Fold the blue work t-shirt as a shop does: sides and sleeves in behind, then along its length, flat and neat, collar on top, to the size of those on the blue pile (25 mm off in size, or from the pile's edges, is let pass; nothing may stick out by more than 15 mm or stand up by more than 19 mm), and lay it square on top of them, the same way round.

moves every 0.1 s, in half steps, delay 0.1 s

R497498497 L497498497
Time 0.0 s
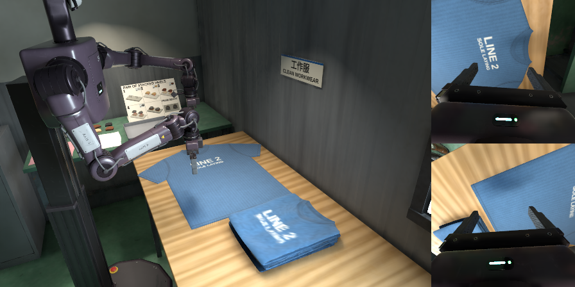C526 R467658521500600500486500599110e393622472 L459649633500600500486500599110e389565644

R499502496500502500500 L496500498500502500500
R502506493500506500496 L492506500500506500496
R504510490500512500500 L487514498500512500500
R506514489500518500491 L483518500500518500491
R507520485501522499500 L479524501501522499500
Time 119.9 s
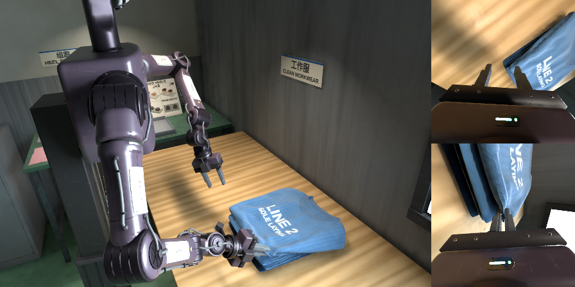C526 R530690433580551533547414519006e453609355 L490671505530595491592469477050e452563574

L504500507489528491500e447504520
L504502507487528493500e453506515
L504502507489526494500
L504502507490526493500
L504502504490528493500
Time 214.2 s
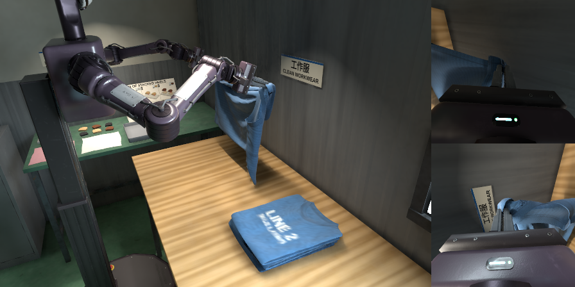C526 R545581539584541536463591484003e456575444 L492583667584540536537408516005e358562660

L497496497
R496498498
L497498497
hold
hold
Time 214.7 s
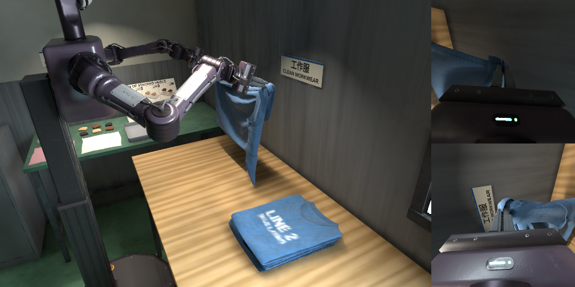C526 R544581539584541536463591485003e456575444 L492583667584540536537408516005e358562660

hold
hold
hold
hold
hold
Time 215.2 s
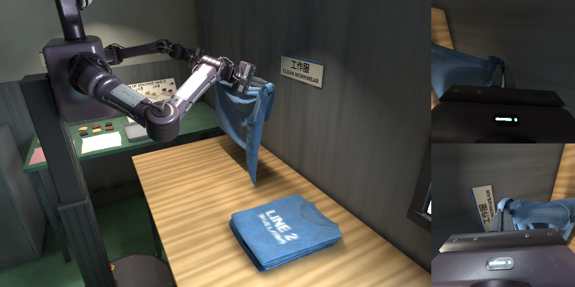C526 R544581539584541536463591485003e456575444 L492583667584540536537408515005e358562660

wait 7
R499496499496498498500 L499496499
R500496497490496496500 L500496500
R501496499486494494500 L501496501
R504494499482492493500 L501496501
R506492500479490490500 L503494503
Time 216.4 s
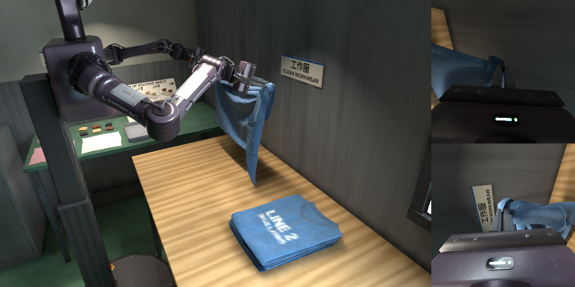C526 R545581539584541535465591478003e457575444 L493583668584540536537408516005e358562660

R507494502475488488500 L504494504
R507494502472486488500 L506494506
R507494502472486488500 L506494506
R507494502472486488500 L504494504
R506494500472488488500 L504494504
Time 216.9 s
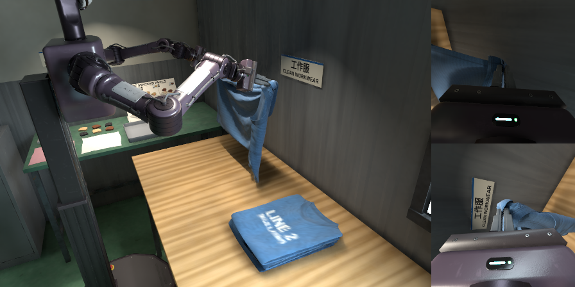C526 R548579541584541536480584450003e459571445 L495582669584540536537409515005e360562660

R506494500472488488500 L504492504
R507494502472486488500 L504492504
R508494500473486487500 L506494506
R508494500473486487500 L506496506
R506494500472488488500 L504494504
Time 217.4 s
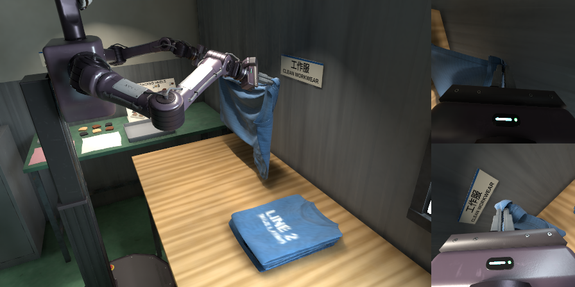C526 R551578541584540536497569428003e461567446 L497581671584540536537409516005e363562659

R506494500473488490500 L504494504
R506496500473486490500 L504494504
R507494502472486488500 L504496504499500501500
R507494502472488488500 L504496504
R507494502473488487500 L504496504
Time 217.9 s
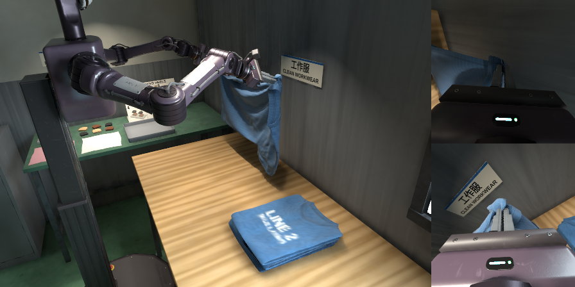C526 R553577542584541535514547413003e462564448 L499580673584541536538409516005e365562659

R507496502473486487500 L504494504
R506496500472486488500 L504494504
R506496500472486488500 L504496504
R507496499475488488500e507484507 L504496504
R508494500475488488500 L504496504
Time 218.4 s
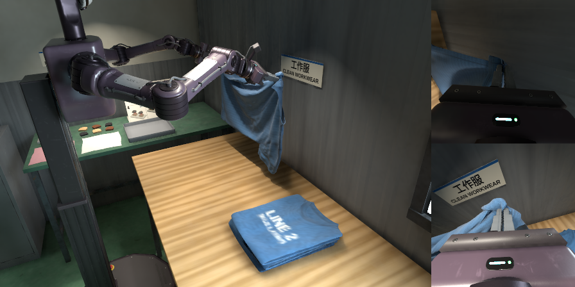C526 R556577543584541535530520407003e463560449 L502579675584541536538409516005e367562659

R507494502472486488500 L504496504
R507498502472486488500 L504498504
R506496500472486488500 L504496504
R506496500472486488500 L504496504
R506496500472486488500 L504496504
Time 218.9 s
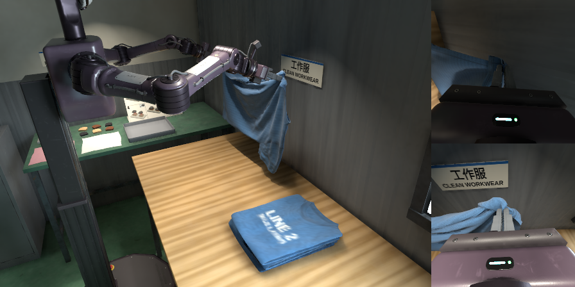C526 R559576544584541536543491410003e465557450 L504579677584541536538409516005e369563658

R507496502473486487500 L504496504
R507496502473488487500 L504494504
R507496502472488488500 L504494504
R506496500472486488500 L504496504
R506496500472486488500 L504498504
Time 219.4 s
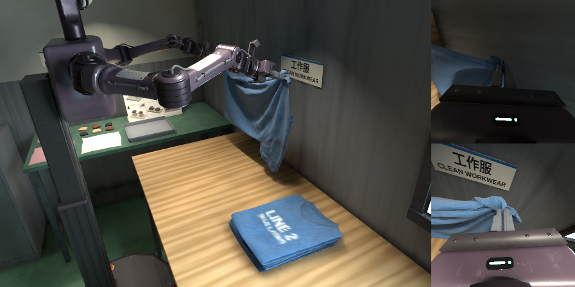C526 R562576545584541535551463423003e466553452 L506579678584541536538409516005e371563658

R507496499472486488500 L503496503
R506496500472486488500 L503496503
R506498500473486487500 L503496506
R507496502472486485500 L504496504
R507496502471486487500 L504496504
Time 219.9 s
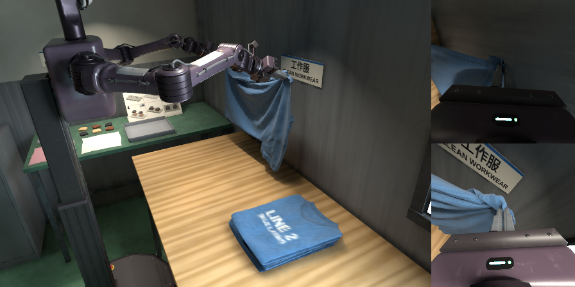C526 R564576546584541536554438443003e467550453 L508578680584541536538409516005e373563657

R507496502472488488500 L504498504
R507498499472488488500 L504498504
R506498500472486488500 L504496504
R506496500475486488500 L504496504
R506498500476488490500 L503496503
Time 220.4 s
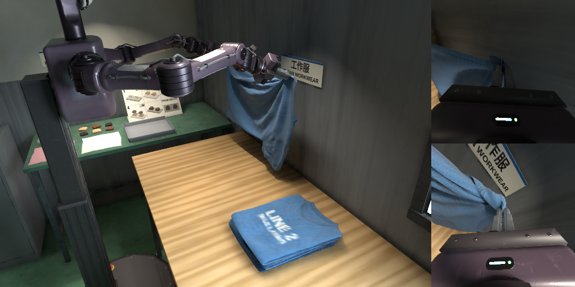C526 R567576547584541535552420470003e467547455 L510578682584541536538409516005e375563657

R503496500480490491500 L501496501
R501498499486494494500 L499496501
R500498497490496496500 L499498501
R499498499494498497500
hold
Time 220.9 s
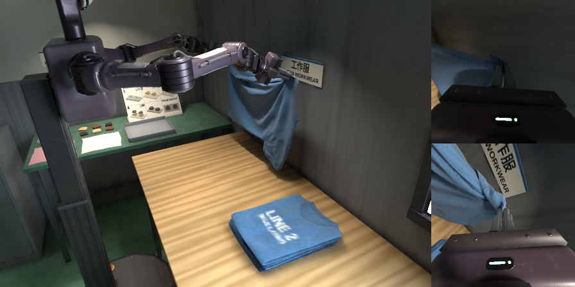C526 R568576547584541535548413487003e468545457 L511578683584541536538409516005e376562657

hold
hold
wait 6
R492502494 L492500497
R486506491 L485504495
R483510488 L479508495
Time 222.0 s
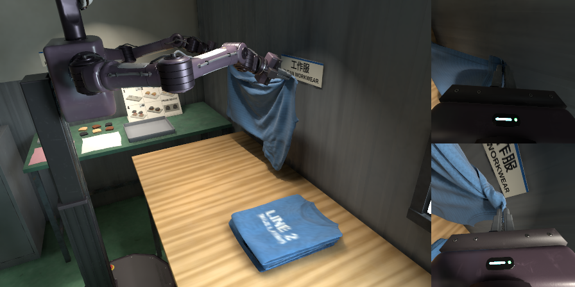C526 R567577547584541535548413487003e467546456 L509579683584541536538409516005e374563657

R480512488 L475508494
R476518487499498501500 L470512495499498501500e487496504
R473522484 L468516495
R469526482499500501500 L463520494499500501500
R468528481 L461526491
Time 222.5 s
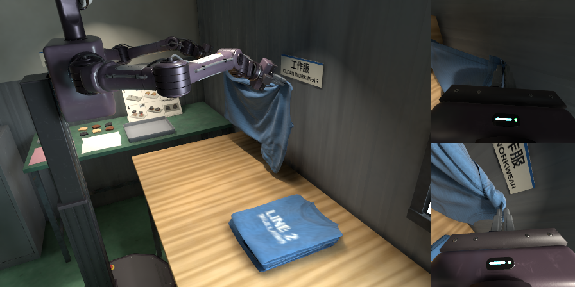C526 R561582543583542535549414487003e465548450 L502584682583542536539409517005e366562659

R465530481500500503500 L458526491499500501500
R461534479 L453528492
R457538478499500501500 L451534492499500501500
R452542476497500503500 L449538488497500503500
R452544476498500504500 L449542485498500504500
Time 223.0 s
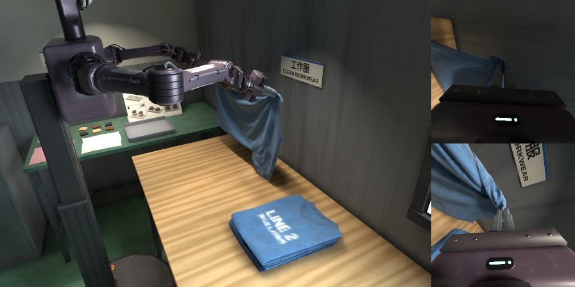C526 R550593538583544535551415488003e461551442 L489593679582545535541411518005e354562660

R452548476498500504500 L449544485498500504500
R452548476498500504500e488502481 L449546482498500504500
R452550476497500506500e488506484 L451548481498500504500
R454548478e488510481 L451548481498500504500
R451550478498500504500 L452548479497500506500
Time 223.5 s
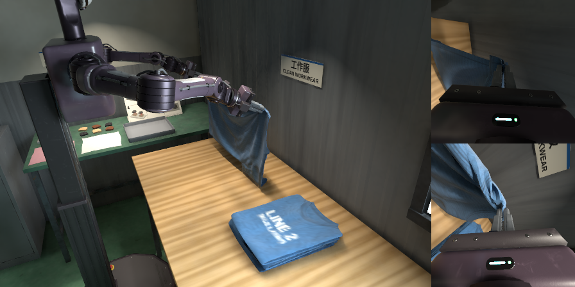C526 R537607532580549534555417490003e456553435 L476607675580549534545413519005e343560659

R451548478498500504500 L454548478
R451550478498500504500 L452550476497500503500
R452550479498500504500 L454550475498500504500
R452550479497498503500 L454550475498500504500
R452550479497500503500 L454550475498500504500
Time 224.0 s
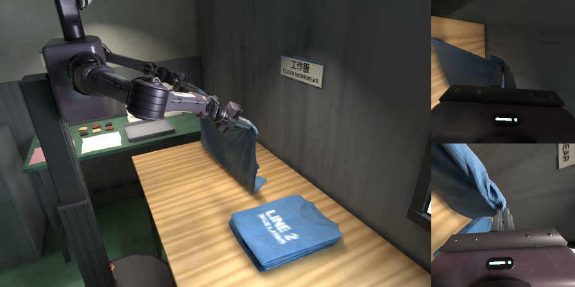C526 R524621527578552534558419491003e451556430 L463621669578553533548415521005e336557658

R452550479498500504500 L454552475498500504500
R451550478498500504500 L455550476498500504500
R451550478498500504500 L454550475497500506500
R452550479498500504500 L454552475
R452548479498500504500 L454550475498500504500
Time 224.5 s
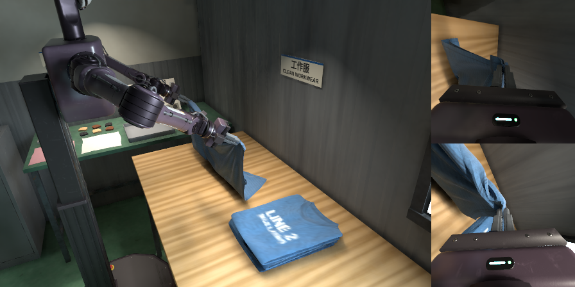C526 R511635521576556533561421492003e448559428 L451636662576556532552417522005e333556658

R451550478497500506500 L452550476497500506500
R451550478497500506500 L451550478497498506500
R451550478497500506500 L452548479497500506500
R452550479497500506500 L451548478497500506500
R452550479497500506500 L451550478498500507500
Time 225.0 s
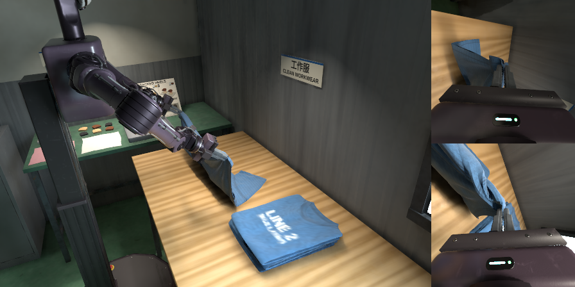C526 R498649516573561531566425494003e447563427 L438650656573561531556421524005e332557657

R450550479497500506500e504514507 L452552476497500508500
R450550479497500508500e505512509 L452550479496500507500
R451550478497500508500e507512510 L452548479497500506500
R451550478496500507500e511512514 L451550478498500507500
R451548478497500506500e514512517 L451550478497500508500
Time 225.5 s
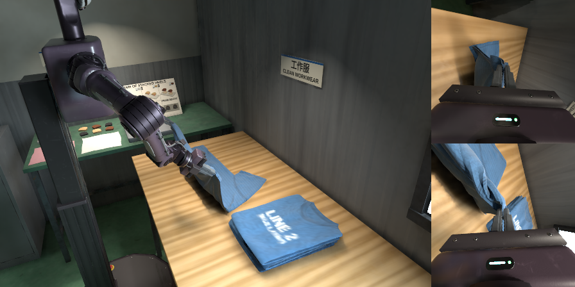C526 R484664510568567529571430497003e448567430 L425664650568567529562426526005e332561656

R451550478497500506500e512518519 L452548479496500507500
R452550479497500508500e509520519 L451550478496500507500
R451550478497500508500 L451550478498498507500
R451550478496500507500 L451548478498498507500
R450550476496500507500 L451548478497500508500
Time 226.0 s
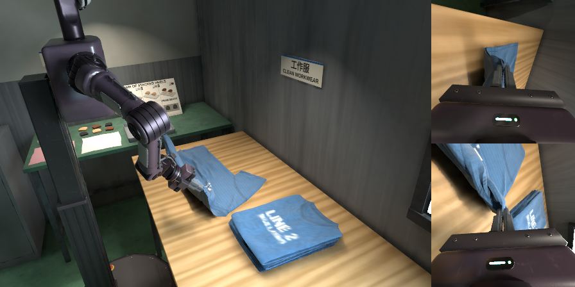C526 R471678504563573527575434499003e450573434 L411678645563572528566431529005e332567655

R450548479498500507500 L451548478496500507500
R450548479498500507500 L452546479497500506500e509526495
R452546479496500507500e487532507 L452546479498500507500
R457542481496500507500 L458542482498500507500
R459538481498498507500 L459538481496500507500
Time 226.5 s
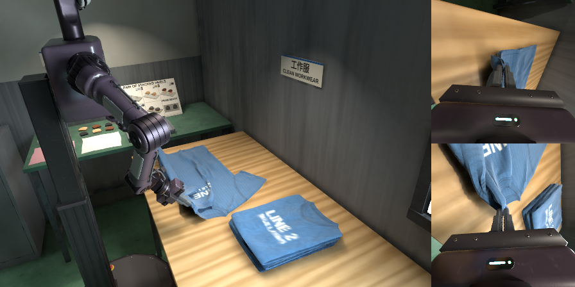C526 R458691499559577524580440500003e448582437 L399691639559577525571436530005e333574654

R462536484498498507500 L461534482496500507500
R465532486497500506500 L465532484497500506500
R469528485497500506500 L471528487498500504500
R473524487498500504500 L473524487498500504500
R476520490498500504500 L476520490498500504500
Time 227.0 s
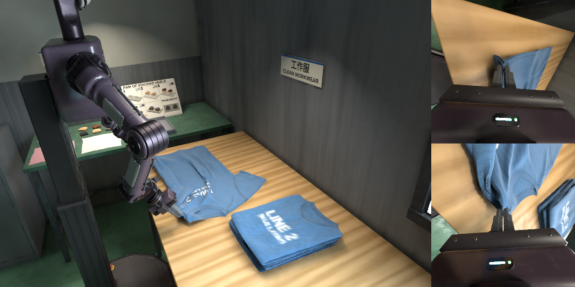C526 R450699495555580524582443502003e446586439 L391700636555580523573440532005e333578652

R480518491 L479518490498500504500
R482514493 L485514493
R486510494499500501500 L487510495
L492504497
hold
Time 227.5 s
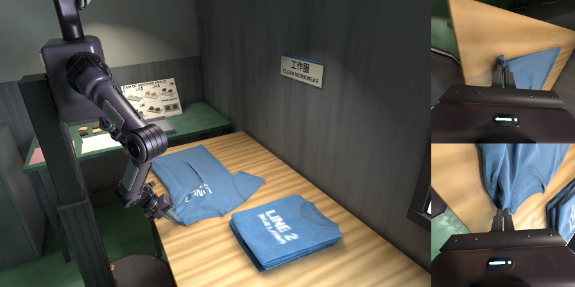C526 R446704494553582522584445502003e445590441 L386704634553581523575442532005e333581651

hold
hold
R499500499
R501500499 L499500499
hold
R499500499
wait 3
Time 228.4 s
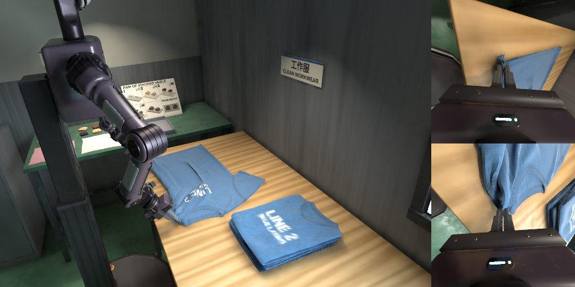C526 R446704494553582522584445502003e445589441 L386704634553581523575442532005e333581650

R499500499500500500525 L499500499500500500523
hold
L499498499
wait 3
R499498499
R496496498501502501500 L496496498
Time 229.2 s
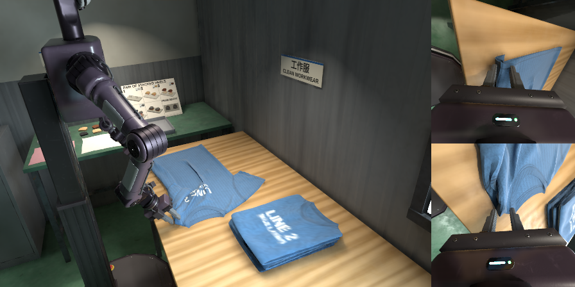C526 R446704494553582522584445502028e445589441 L386704634553582523575442532028e333581651

R492492497 L493492496499500501500
R489490494501504501500 L489490494
R487488493503504503500e490494484 L486486494501500501500
R485486493503504503500e488492479 L485484493500500503500
R485482493503506503500e489492480 L485482493
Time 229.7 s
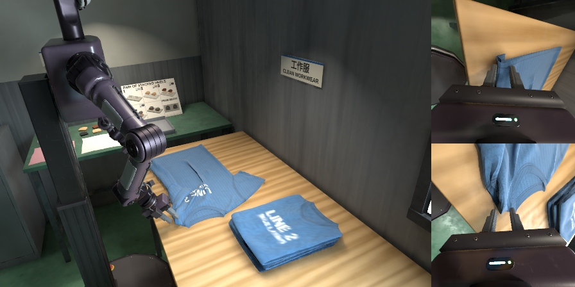C526 R444701493552583522585447499028e443588437 L384701633552582522576443533028e332578651

R486480494504508504500 L486480494499500501500
R487478493504508504500 L487478495500500503500
R492478494506512506500 L493478496498500504500
R497478497507516507504 L496478496497500506505
R500476500507520510500 L503476500497500506500
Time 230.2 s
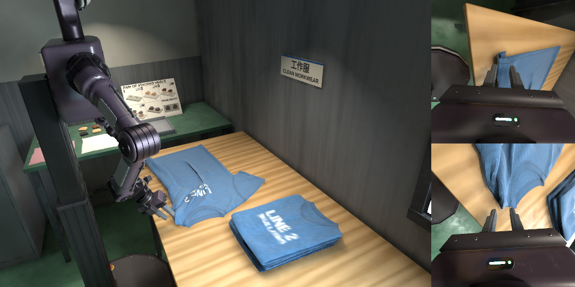C526 R441696491550584521587451489028e442584432 L381696632549584521578446533028e330572653

R506474500508524511500 L506476503498500507500
R510474502508526511500 L508476506497500508500
R514474503508526511500 L513474505496502507500
R517474506510526513500 L517474506496500507500
R518474507508526514500 L520474509497500508500
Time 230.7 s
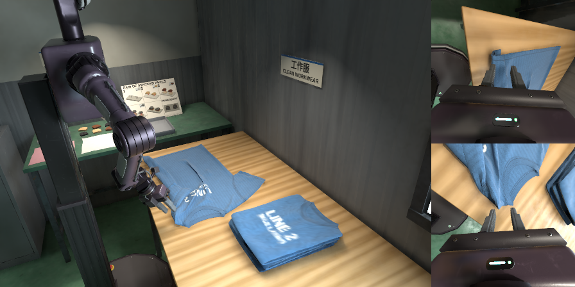C526 R444689492545588516586463465032e440576426 L384689633543588518581453535033e329563655

R522474509507526513500 L521474510497500508500
R525474509508524511504 L524476510497500508500
R525476509510526513500 L527478510496500507500
R525478509508526514500 L527480513496500507505
R528480509507526513500 L527482513497500508500
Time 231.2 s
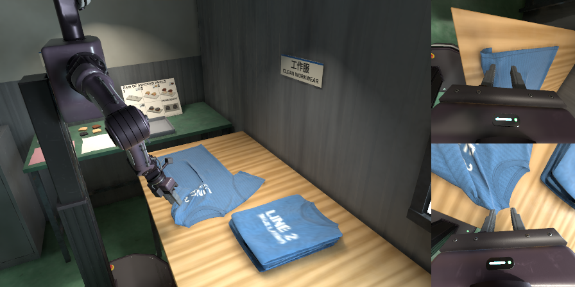C526 R451682495537592513578477441033e439568423 L391683636536592515584460536033e329557656

R528484509508526511500 L527484513497500508503
R527488510510526513500 L527488513497500508500
R525492509507526513500 L525492512497500508500
R525496509505530511500 L524494510496500507500
R525500509507532510500 L527498510496500507500
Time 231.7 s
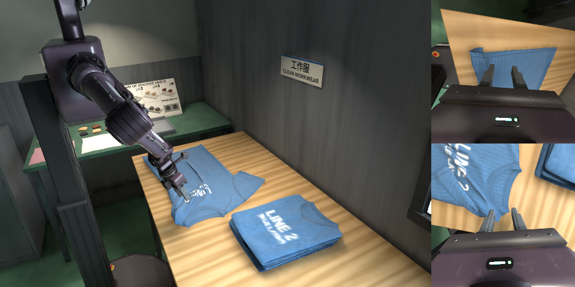C526 R459678498529595512562490422036e442568425 L398680640529595512587468537036e331558657

R528502509505532509500 L528500512498500507500
R532502511503534509500 L528502512498498507500
R534502512503536509500 L529502513497498506500
R535502514504536507500 L534504515497500506500
R537504512503536506500e526512533 L534504515497500506500
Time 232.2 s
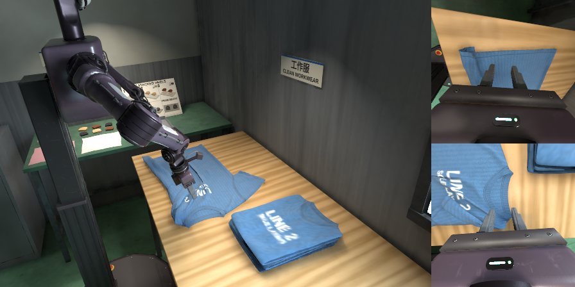C526 R468679501524597507534498406036e447572431 L407680644523597510589475539036e337564657

R538506514503534509500 L535504514497500506500
R539506515503534509500 L535504516498498507500
R538506514504536507500 L535506516497498508500e542524501
R539506515504536507500 L536506515496500507500
R539506515504534507500 L536506515497500506500
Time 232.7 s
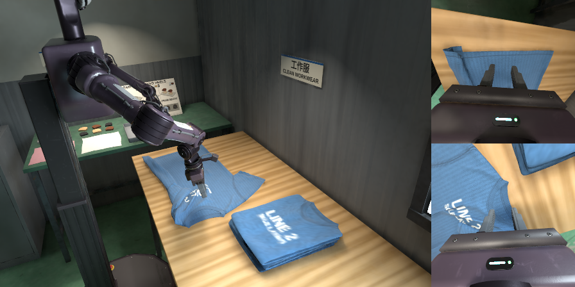C526 R479681505519598503500503400036e453576439 L417682649516598507590482540036e346571657

R538508514501534507500 L534508515498498507500
R535508514501534507500 L534508515498498507500
R536508515504534507500 L534508515497500506500
R535508514504534507500 L531508515497500506500
R531508512504534507500 L529508513498498504500
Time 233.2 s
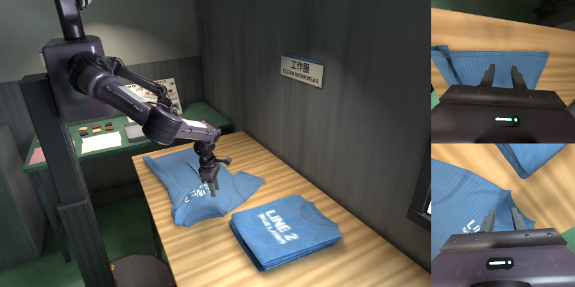C526 R490684510512599500466504406036e457580449 L427685653510599504591489541036e357577656

R529510511504536507500 L527508510500498506500
R527510510504536507500 L525508509498500507500
R524510510503534506500 L521510508497500506500
R520512509503532506500 L518512507497500506500
R517512506503530506500 L515512507498500504500
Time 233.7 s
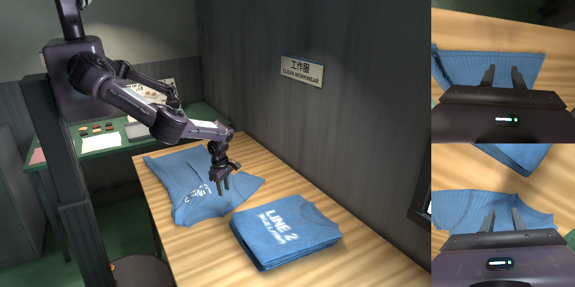C526 R498687513505600501437504423036e458584457 L435688657505600502591495542036e368581652

R515514505501526504500 L514512506500500503500
R515516505500522503500 L513512505500498503500
R513518505499520501500 L511516503
R513520505499520501500 L510520504
R511524503500518500500 L510522504499500501500
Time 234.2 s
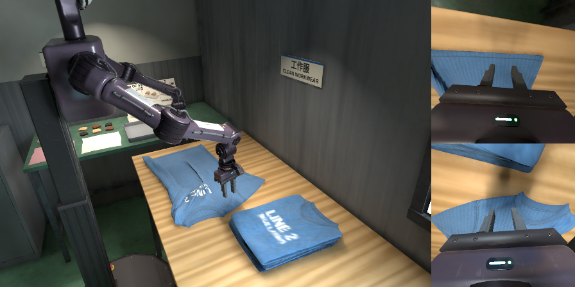C526 R503692515501600500420501440036e459588465 L439693659502600501590498543036e375584649

R511524503500518500500 L508520503
R508522503500516500500 L506518500
R504518502500514500500 L504516499501500501500
R501516499500512500500 L501514499
R501512499501510501500 L501510499
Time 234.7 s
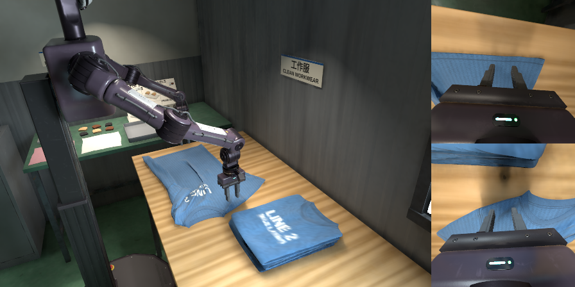C526 R506698516501600500412501453036e459591472 L441699659500600500590500543036e381587645

R501508499500508500500 L500508500500500500500
R500506500500506500500 L500504500
L499500499
hold
hold
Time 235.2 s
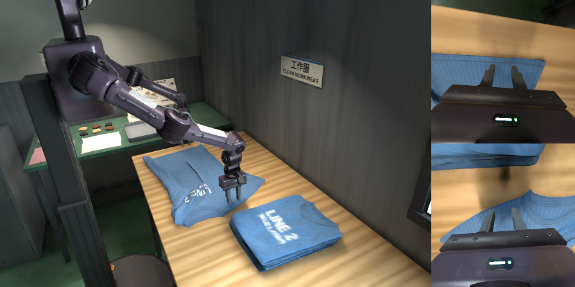C526 R506701516500600500409500458036e458591474 L442701660500600500590500543036e383588643

hold
hold
R496498498
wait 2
R496500498 L497500497
R494506500 L497506497500502500500
R493512498 L496510498
R492514500 L497512497
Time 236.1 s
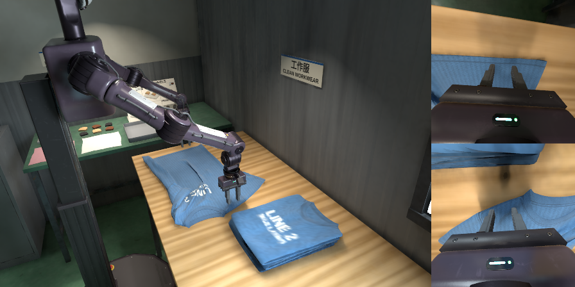C526 R506702516500600500409500458036e458592475 L442702660500600500591500542036e383589643

R493514501500502500500 L497514497
R493514501 L497514497500502500500
R492514500 L496514498
R492514500 L496514498500502500500
R493512498 L496510496
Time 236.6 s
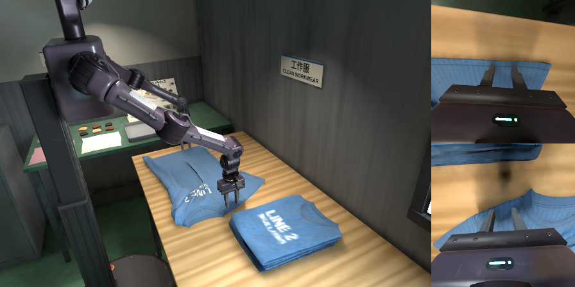C526 R504707517500600500409500459036e457594478 L442707660500600500591500541036e386591639

R494508500 L497506497
R496502498
L497498497
R497498497500500500497
hold
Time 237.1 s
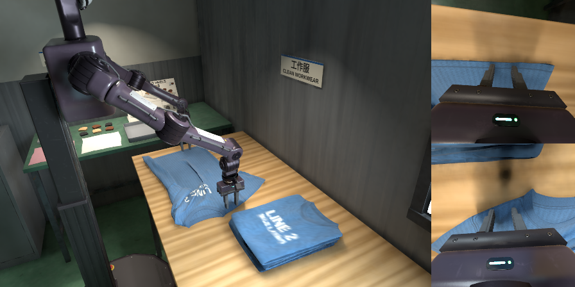C526 R504708517500600500409500459036e456595479 L442708660500600500591500540036e387592638

hold
R496496498500500500496
R496496498500500500509
hold
hold
R499500499 L497498497
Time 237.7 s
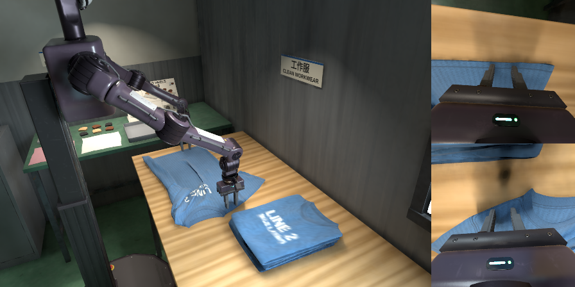C526 R504708517500600500409500459032e456595479 L442708660500600500591500540036e387592638

R499502499 L497500497
R496504498
R497504497
R497504497 L497498497
R496506498 L497500497
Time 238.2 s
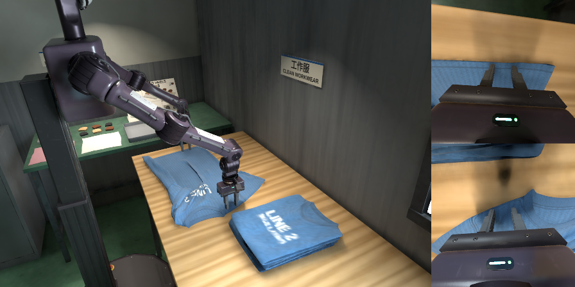C526 R504709517500600500409500459035e456595481 L442709660500600500591500540036e388592638

R497504497
L499500499
hold
hold
L497500497
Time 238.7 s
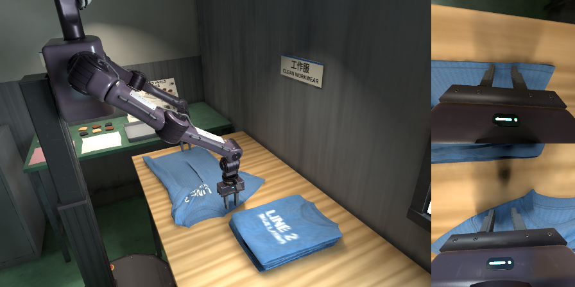C526 R504709517500600500409500459035e456595481 L442709660500600500591500540036e388592637

R496502498
hold
R497504497
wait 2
R496504498500500500492 L497500497500500500491
hold
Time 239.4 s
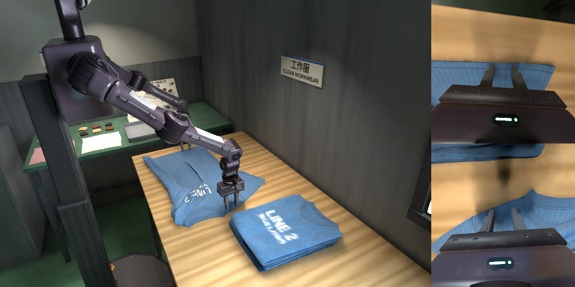C526 R504709517500600500409500459035e456595481 L441709660500600500591500540036e388592637

hold
R497504497500500500504 L497500497500500500490
R496504496500500500495 L497500497500500500496
L497500497500500500503
hold
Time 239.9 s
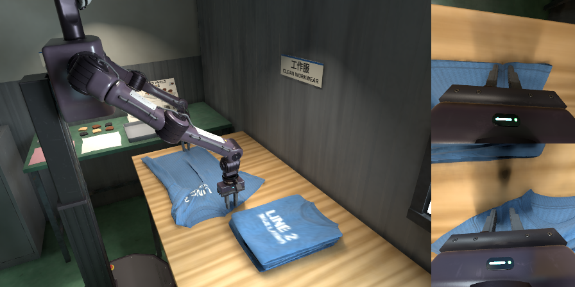C526 R504709517500600500409500459028e456595481 L442709660500600500591500540021e389592637

hold
R496504498499502499492 L497500497500500500492
hold
R494504497500500500500
hold
